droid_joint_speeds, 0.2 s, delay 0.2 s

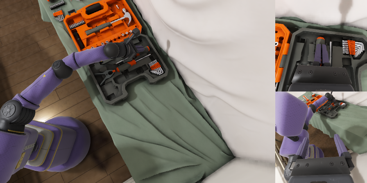R joints 116 40 -15 99 -50 95 8, 274 -95 305, 3 93 -38, 100 -4 -1, 68. L joints 114 70 -84 44 -116 48 22, 485 601 52, 59 57 -57, 69 -72 0, 2. Torso joints 104. Camera 559 186 772, -5 27 -96, 97 26 3

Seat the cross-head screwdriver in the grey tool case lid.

[0.00, 0.00, 0.00, 0.00, 0.00, 0.00, 0.00, 0.00, 0.54, 0.23, 0.15, 0.75, -0.32, 0.84, 0.14, 0.35, 0.000]
